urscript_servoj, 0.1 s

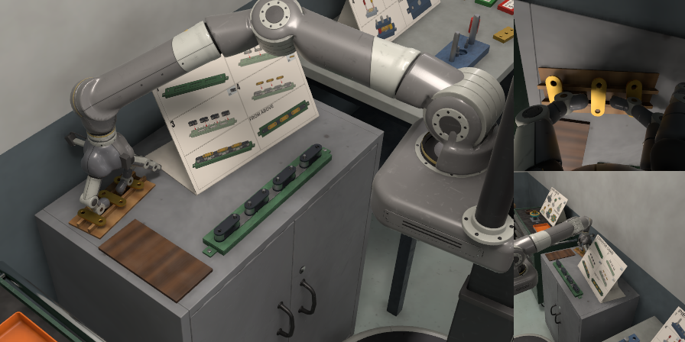R joints 3 78 54 60 143 -80 -21, 723 260 20, 0 0 -100, 0 -100 0, 34, tips 0 -30 158, 30 125 157, 0 27 160, -30 124 157. Torso joints 884. Base. Camera -189 1139 1210, 38 -63 -67, -85 -52 0
servoj([0.0479, 1.3563, 0.9474, 1.0428, 2.5019, -1.3908, -0.3601])
rq_move(198)
set_thumb([0.000, -0.030, 0.158])
set_index([0.030, 0.125, 0.157])
set_middle([0.000, 0.027, 0.160])
set_ring([-0.030, 0.124, 0.157])
set_torso([0.884])
set_base([0.000, 0.000, 0.0000])

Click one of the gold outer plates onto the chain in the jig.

rq_move(235)
set_thumb([0.000, -0.019, 0.158])
set_middle([0.000, 0.015, 0.160])
set_base([0.000, 0.000, 0.0001])
